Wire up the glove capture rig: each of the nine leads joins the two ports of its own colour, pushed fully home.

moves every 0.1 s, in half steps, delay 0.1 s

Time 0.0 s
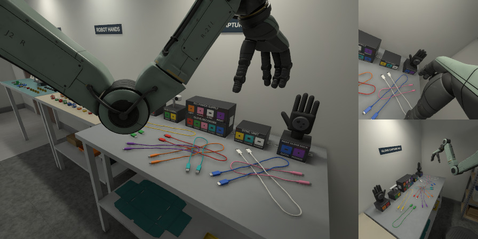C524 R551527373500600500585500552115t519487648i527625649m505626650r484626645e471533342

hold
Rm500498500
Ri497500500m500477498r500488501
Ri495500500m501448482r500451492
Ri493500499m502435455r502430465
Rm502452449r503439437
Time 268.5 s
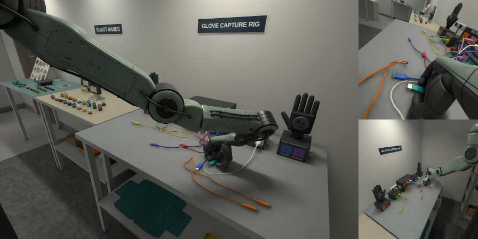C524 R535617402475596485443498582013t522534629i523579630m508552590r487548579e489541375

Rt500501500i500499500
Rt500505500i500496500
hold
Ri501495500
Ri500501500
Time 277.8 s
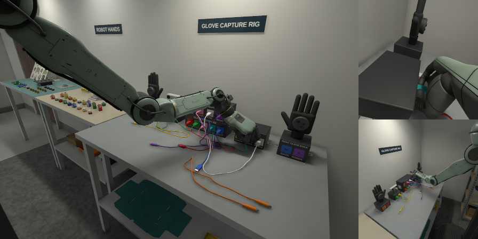C524 R580609437528594519570493429000t520547628i524576631m508554576r486552568e467555399

R500502500500500500500t500498500i500501500
Ri500501500
Rt500498500i500502500
hold
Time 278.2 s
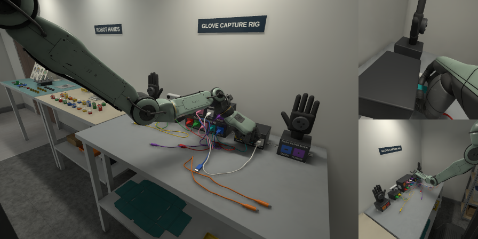C524 R580609437528594519570493429002t519545628i523578631m508554576r486552568e467555399

hold
R499502496501498501500
R496502490501496501500i499502500
R495504483500494500500
R493504480500492500500
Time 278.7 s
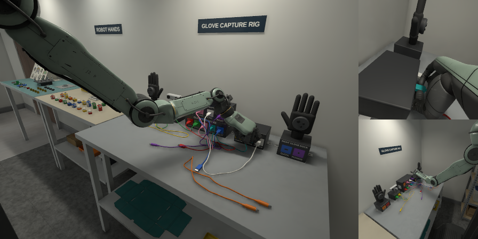C524 R579609436527594519571494430003t519544628i523579630m508554576r486552568e466556398

R491506475501492501500
R491506475501492501500
R494504481500494500500
R495500488500496500500i500498500
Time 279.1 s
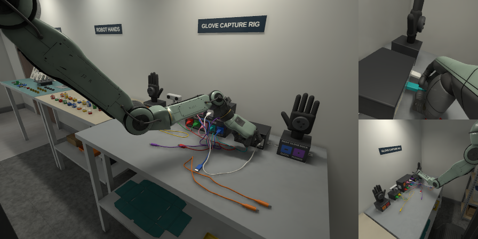C524 R578610431526594521575494435005t519544628i523580631m508554576r486552568e463561393

R497500494t501500500m500500501r500499501
Rt502495501i501497500m500499506r500498505
Rt502494501i500497500m500500507r500497508
Rm500500507r500497508
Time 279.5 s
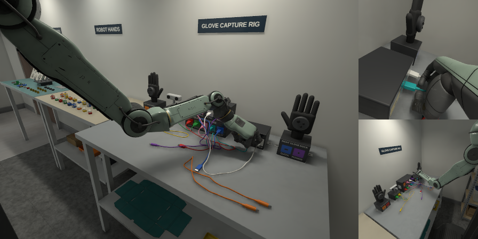C524 R577610430526594522576494436005t520542628i523578631m508553579r487550571e462562392

Rt501500500i500498500m500499509r500499508
R501498499t501505500i501496500
R503496500t501505500i501495500
R503496500i501495500
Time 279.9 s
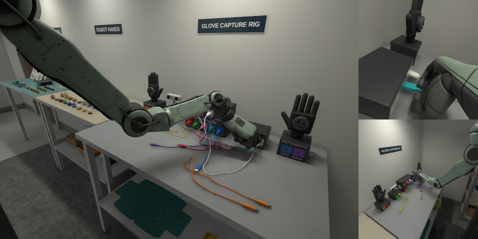C524 R577609430526594522576494435003t522541629i524574631m508552589r487549580e462562392

R500496500t500498500i500495500
Ri500495500
Ri500495500
R500502500i501495500
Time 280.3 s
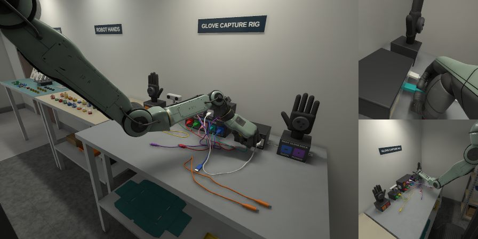C524 R577609430526594522576494436001t522540629i524568631m508552590r487549580e462562392

Rt500501499i500499499
Rt501508497i501494497m500500498r500500498
Rt502516492i502487491m500500496r500500496
R500500500t503519491i504484490
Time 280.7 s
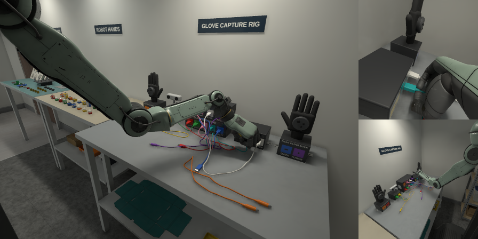C524 R577609430526594521576494435000t522543628i525565630m508552589r487549579e462562392

Rt503519490i502482488m500500496r500500496
Rt503520489i499481487m500500496r500500497
Rt505522487i504478485m500500496r500500497
Rm500500496r500500497
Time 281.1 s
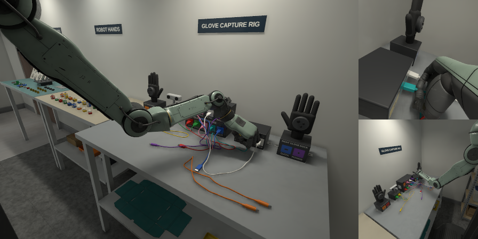C524 R577609430526594521576494435000t521546627i526564630m508552583r487549574e462562392

R504498504t506523486i505477484m500500496r500501497
R504498507m500500496r500501497
R505498512500502500500m500500496r500501497
R509498516
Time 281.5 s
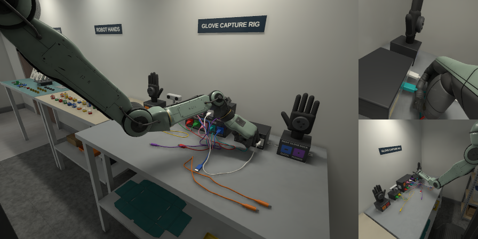C524 R577609430526594521576494435000t520546627i525563630m508552579r487550571e462562392

R510496518500502500500t506522486i505478484m500501498r500501498
R513494521501502499500t505520489i504480487
R514496522t505518491i504482489m500501500
R516496523501500499500t505515493i503485491m500500502r500500501
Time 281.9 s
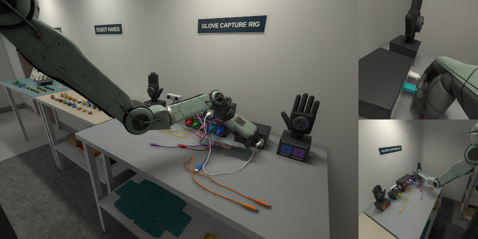C524 R578609430526594520574494433000t519546628i525563630m508553576r487551568e463561393

Rt505512494i503487492m500500503r500500502
R516496523t504509496i502490495m500500503r500499503
Rt504507497i502492496m500500503r500499503
Rt503506498i501493497m500499503r500499503
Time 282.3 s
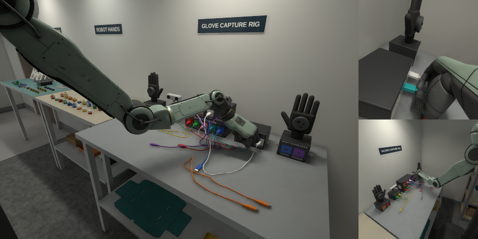C524 R578609430526594521574494433000t519546628i525563631m508553579r487550571e464560393

Rt504506498m500499503
R514496522t503504499i500497498m500500504r500499503
R510498518t503499500i500503499m500500503r500499505
R508498512t503496501i499508500m500500503r500499506
R504498504t503495501m500500503
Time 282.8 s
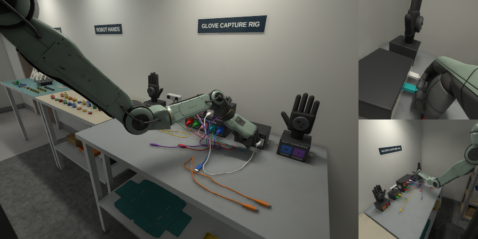C524 R578609431526594521574494433000t520546628i525565630m508553584r487549575e463561393

R501498501t502495501i499507501
R499500499t503496501i500503500m500500503r500500501
R497500497m499500503
Ri500499500
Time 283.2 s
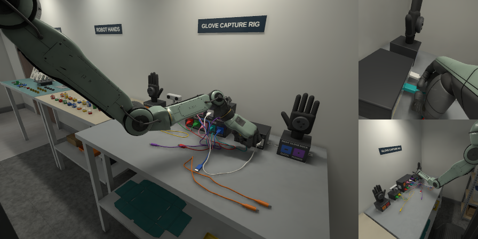C524 R578609431526594521575494434002t521541628i524573631m508552587r487548579e463562393

R500502500
Rm500500501
R500500503
hold
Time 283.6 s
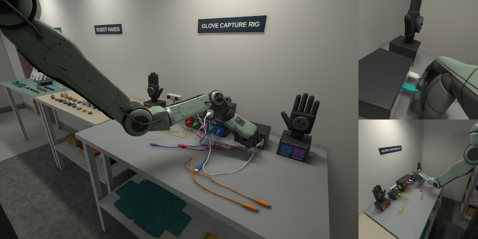C524 R578609430526594521575494434004t523540629i524572631m508552589r487548580e462562393

R499496501
R496490498t501500501
R485478495500492500500
R468464491500480500500t499501500
R452460489503470500500
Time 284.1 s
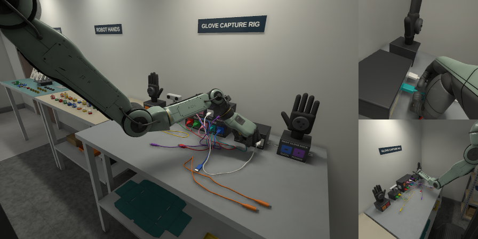C524 R576606430526594522576494436004t523540629i524572631m508552590r487548580e461563392

R441462491503460500500t499501499
R435466494503454500500
R427472496504448502500
R415480498504440502500
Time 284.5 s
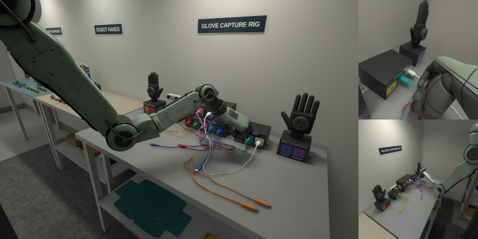C524 R563598429519594529591495459003t522541629i524572631m508552590r487548580e450572383

R409486498504434502500
R405494499505428503500
R401502500507426505500
R399514502507424505500
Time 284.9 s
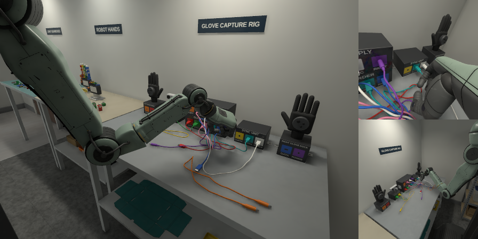C524 R543594428501593537600496507003t522541629i524572631m508552590r487548580e439578373

R397528502505422506500
R402538499504428507500
R421544501503440506500
R443542503503456506500
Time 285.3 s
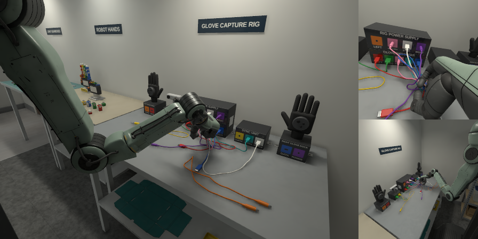C524 R520600428479592534581497558002t522541629i524572631m508552590r487548580e432580368

R467534500501476504500
R486522499500490503500
hold
R500502500
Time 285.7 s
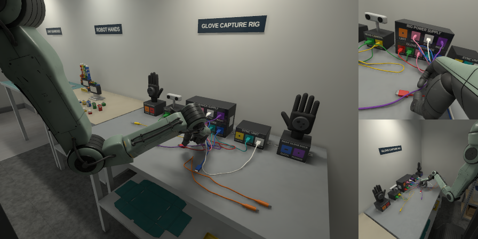C524 R511607428470591529567498574002t522541629i524572631m508552590r487548580e431580367

hold
hold
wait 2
R510504496499492499500t500497500i500503500
R519510491497486497500t500493500i499506500
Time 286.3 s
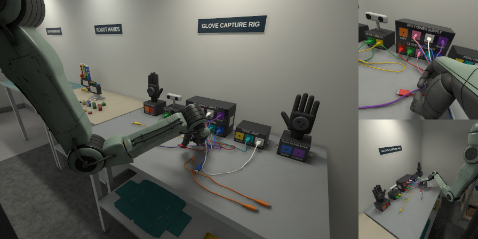C524 R511607428469591529566499575003t522541629i524572631m508552590r487548580e431580367

R529516485496480496500t500492501i499507500
R535520482496474493500t500495500
R529522487496480493500
R517522492496488496500
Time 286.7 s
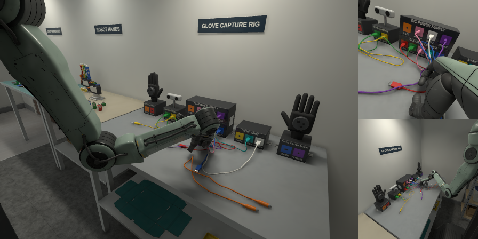C524 R518611425469593521553498585014t522533629i523579631m508552590r487548580e440578368

R507522496
R500522500
R491518505
R487510509500500500500
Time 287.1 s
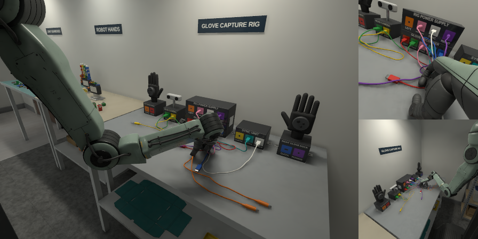C524 R519616424470593519550499587014t522533629i523580631m508552590r487548580e442577368

R482504513
R481502515
R479500516
R478500517
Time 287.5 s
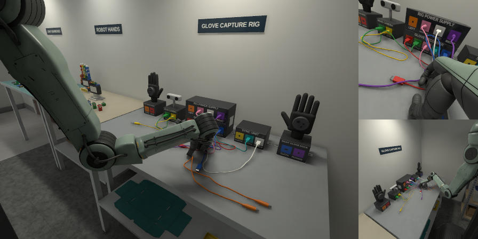C524 R515617427470593519550498587014t522533628i523580631m508552590r487548580e439578368

R478502517
R479500516
R478500514
R479500513
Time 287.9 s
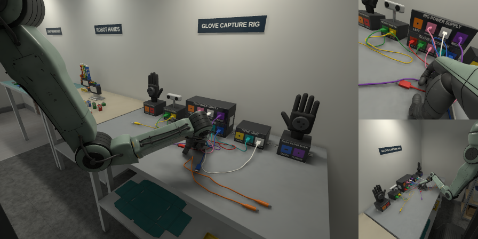C524 R511617431470593519550499587014t522533628i523580631m508552590r487548580e436579369

R479500513
R478500512
R482502510
R490502507
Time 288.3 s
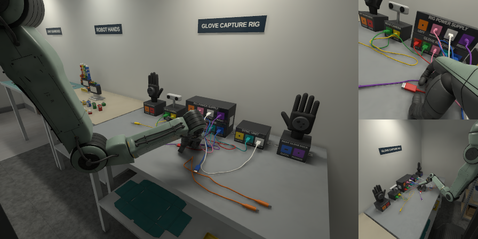C524 R506617433470593519550499587014t522533628i523580631m508552590r487548580e432580369

R494502503
hold
Rt500499501
hold
R499502501500498500500
R496502501500492500500
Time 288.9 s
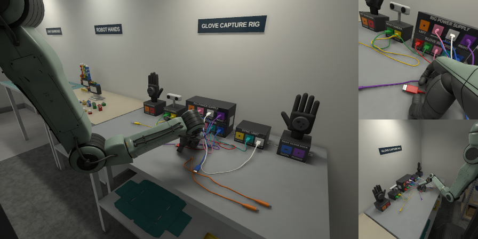C524 R505617434470593519550499587014t522533628i523580631m508552590r487548580e431580369

R493502501500486500500i500500499
R490502501500484500500t500498501
R490502501500484500500
R493502501500490500500
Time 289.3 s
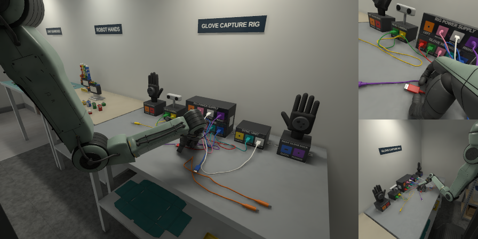C524 R504617434468593516542499591013t522534628i523580630m508552590r487548580e433580369

Ri500500501
hold
hold
Rt500502500i500497500
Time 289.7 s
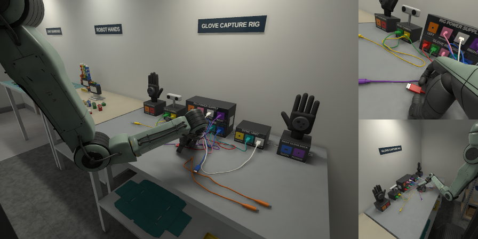C524 R503617434468593514538499593014t522533629i523580631m508552590r487548580e434579370

Rt500504500i500495500
hold
Rt500504500i501495500
Ri501495500
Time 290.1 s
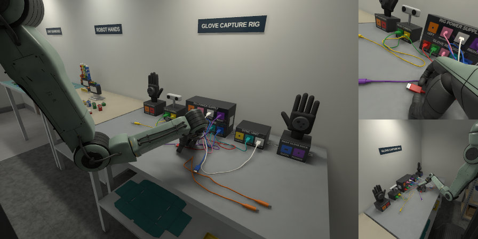C524 R503617434467593514538499593010t522535628i523576631m508552590r487548580e434580370

Ri501495500
Rt500502500i501495500
Rt500499500i500499499
Rt500504498i500494497m500500498r500500498
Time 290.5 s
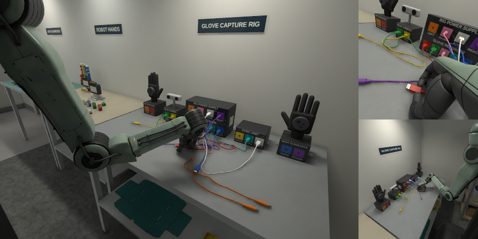C524 R503617434467593514538499593005t522537628i524571631m508552590r487548580e434580370

Rt501510496i502490494m500500496r500500496
Rt501513494i502487493
Rt501511496i502489495m500500496r500500496
Rt501507498i501493497m500500496r500500497
